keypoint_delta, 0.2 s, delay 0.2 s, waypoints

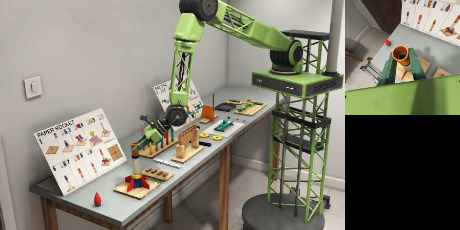R -189 686 1576, -79 60 -14, -18 0 98, 29. Base. Camera 874, -1 32 95, 100 3 0

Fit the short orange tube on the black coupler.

R500503500502500486497501515 B500500500
